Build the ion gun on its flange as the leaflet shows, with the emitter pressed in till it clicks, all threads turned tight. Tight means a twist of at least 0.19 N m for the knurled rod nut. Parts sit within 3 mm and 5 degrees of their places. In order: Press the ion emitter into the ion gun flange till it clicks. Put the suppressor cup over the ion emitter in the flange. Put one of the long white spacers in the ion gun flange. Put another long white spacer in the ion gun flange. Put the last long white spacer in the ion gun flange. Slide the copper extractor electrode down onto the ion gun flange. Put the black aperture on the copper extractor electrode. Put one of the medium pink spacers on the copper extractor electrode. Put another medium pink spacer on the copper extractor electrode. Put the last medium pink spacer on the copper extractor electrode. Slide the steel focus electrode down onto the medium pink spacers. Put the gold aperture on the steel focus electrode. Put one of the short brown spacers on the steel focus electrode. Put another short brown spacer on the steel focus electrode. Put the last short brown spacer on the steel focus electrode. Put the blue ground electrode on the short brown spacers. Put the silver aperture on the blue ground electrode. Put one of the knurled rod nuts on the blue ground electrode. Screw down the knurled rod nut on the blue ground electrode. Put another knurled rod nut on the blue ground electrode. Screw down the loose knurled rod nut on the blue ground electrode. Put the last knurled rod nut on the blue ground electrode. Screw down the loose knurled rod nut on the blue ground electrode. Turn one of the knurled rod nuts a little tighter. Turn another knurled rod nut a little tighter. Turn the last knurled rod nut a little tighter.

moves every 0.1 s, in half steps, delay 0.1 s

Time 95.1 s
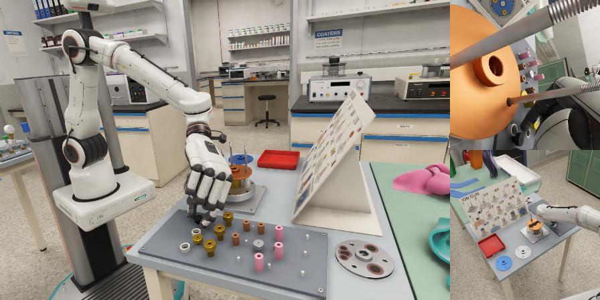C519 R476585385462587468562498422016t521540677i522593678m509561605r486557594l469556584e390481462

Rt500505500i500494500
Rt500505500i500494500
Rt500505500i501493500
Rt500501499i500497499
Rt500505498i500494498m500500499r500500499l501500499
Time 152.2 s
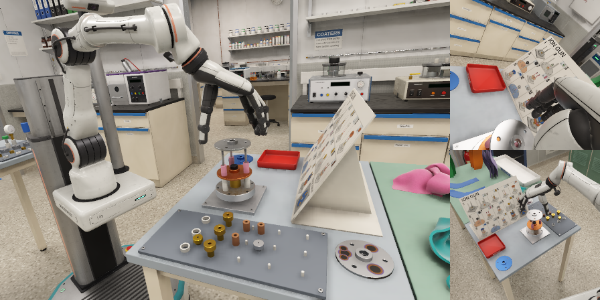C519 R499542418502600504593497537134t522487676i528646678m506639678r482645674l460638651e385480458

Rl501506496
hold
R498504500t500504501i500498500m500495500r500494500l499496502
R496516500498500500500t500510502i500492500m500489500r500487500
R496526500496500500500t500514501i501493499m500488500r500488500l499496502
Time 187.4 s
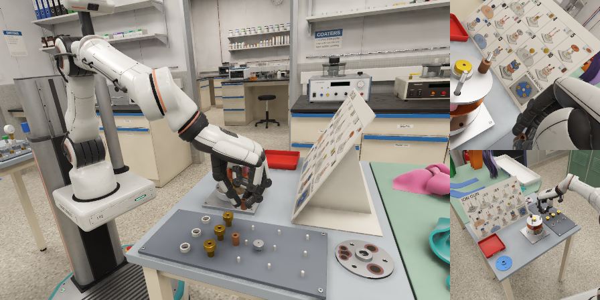C519 R503570382506600501599494514004t521554676i534578678m509579677r486559580l469559573e394487443

R489426571
R489426571
R489428571
R487438577
R486454581502502502500
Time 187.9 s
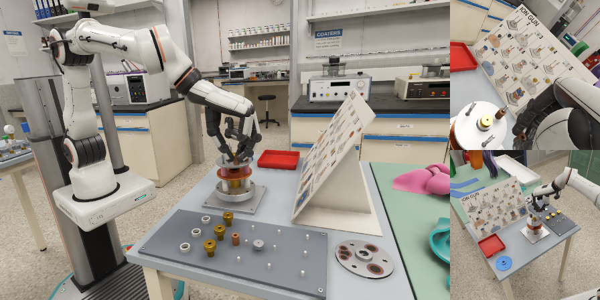C519 R500550402506600500599494513004t521554676i534578678m509579677r486560579l469559572e384480457

R486472583
R486480583
R489490565500500500500
R493494543
R495498518502500500500
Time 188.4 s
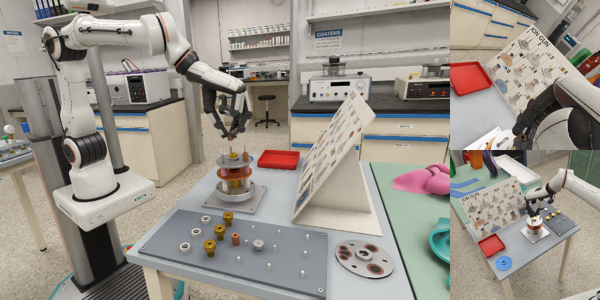C519 R497543423505600500599495511004t521554676i534578678m509579677r486560579l469559572e373476467

hold
hold
hold
R498498500
R498500500502500500500
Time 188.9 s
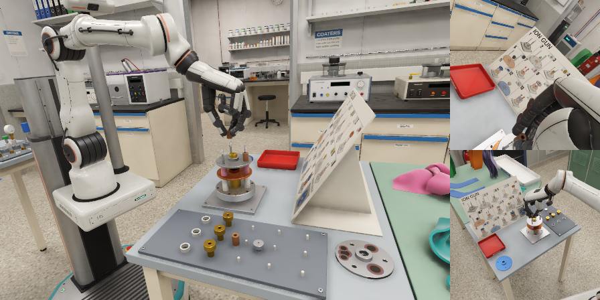C519 R497543426505600501599494511004t521554676i534578678m509579677r486560579l469559572e372476468

R498502500t502510497i498493497m500496498r500501500
R498506500504500500500
R500506502504500500500
R500508500504500500500
R498508500
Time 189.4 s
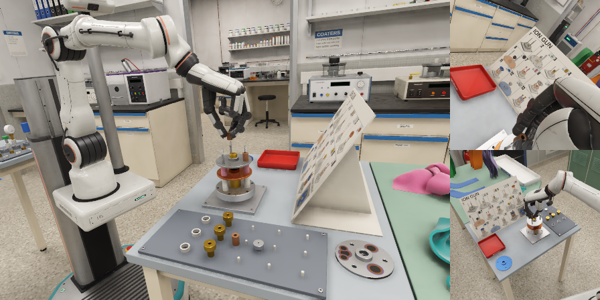C519 R497544426505600503599494511004t521554676i534578678m509579677r486561579l469559572e372476468

R496508500
R498506500
R498504500
hold
hold
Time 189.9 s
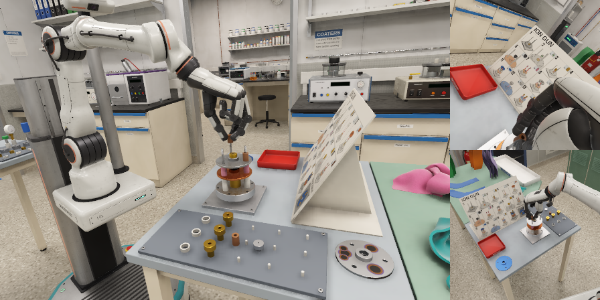C519 R497546426505600504599494511004t521554676i534578678m509579677r486561579l469559572e373476467

hold
R498506500
R498518500
R498532500
R498538500
R498532500
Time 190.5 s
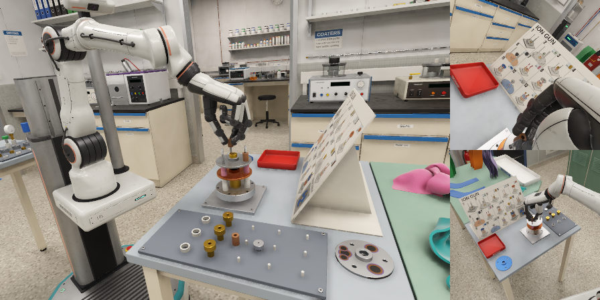C519 R497550426505600504599494511004t521554676i534578678m509579677r486561579l469559572e373477467

R498520500
R496508500
hold
hold
hold
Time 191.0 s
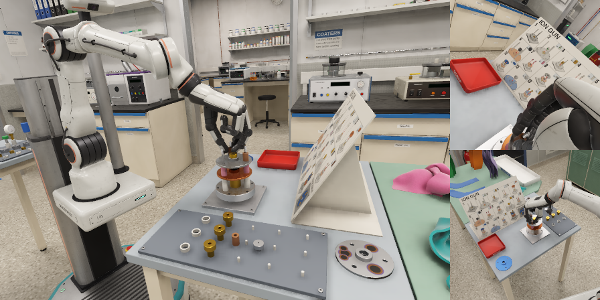C519 R497556426506600504599494511004t521553676i534578678m509579677r486561579l469559572e374477467

R498500500t501505499i499496499m500498500
Rt500501500i500499500m500499500
Rt500499500i500501500m500501500
Rt500499500i500502500m500502500
Rt500498500i500502500m500503500
Rt500497500i500503500m500503500
Rm500503500
Ri500504500r500499502l500499502
R498492500t501499500r500497509l501497508
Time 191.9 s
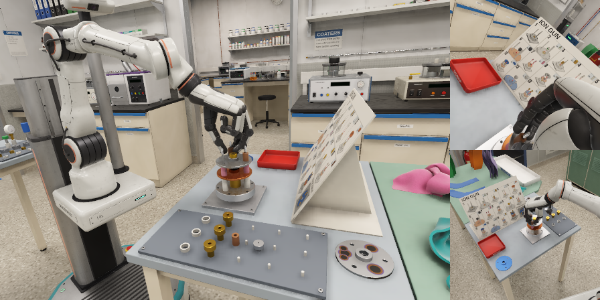C519 R497556426506600504599494511013t521549676i534583678m509584678r486561580l469559572e374477467

R498478500t501499500m500501500r500499507l500499506
R498456500r500499504l501499503
R498430498500502502500t500499500i499500500r500500503l501498504
R499426488500508502500
R498440474500520500500r500500503l501498504
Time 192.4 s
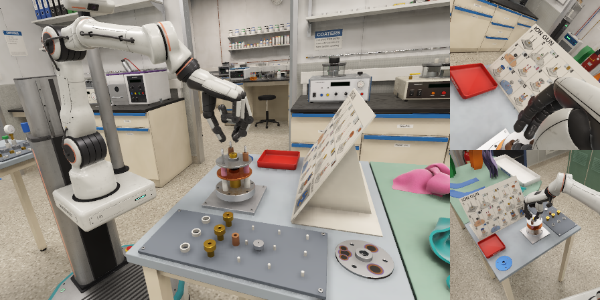C519 R497544426505600504599495509016t521548676i534585678m509585678r486558589l470555580e373476467

R497466462500530500500r500500503l501500503
R499488456498536500500
R499506452498538500500r500499502
R499516452498536500500r500499502l500501501
R499518452496536500500
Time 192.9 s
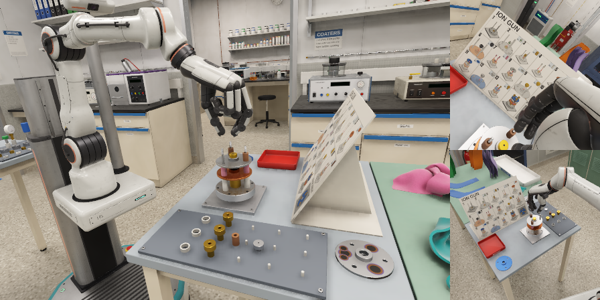C519 R497540414506600503598495479016t521548676i533585678m509585678r486558593l470555584e372476468

R499520454496538500500
R499524454496538500500
R499528454496538500500
R499534452496538500500
R499538452496538500500
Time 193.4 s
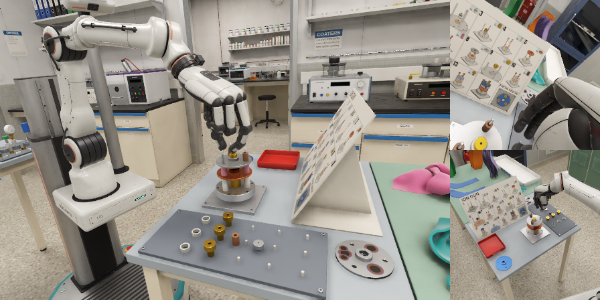C519 R497546401505600500584496446016t521548676i533585678m509585678r486557594l470556585e373477467

R499542454498538500500
R501542454498538500500
R499542452496536502500
R499542454496536502500
R501540454496538502500
